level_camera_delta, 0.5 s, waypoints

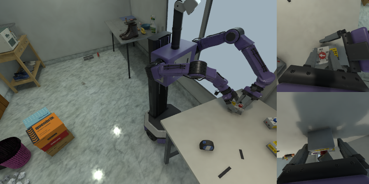R 638 792 641, 53 67 -52, 70 0 71, 94. L 648 757 627, -45 87 -21, -42 0 91, 38. Base. Camera 831, -6 67 74, 100 9 0

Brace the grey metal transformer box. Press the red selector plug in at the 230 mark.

R480460520500501500500 L505475500501501500509
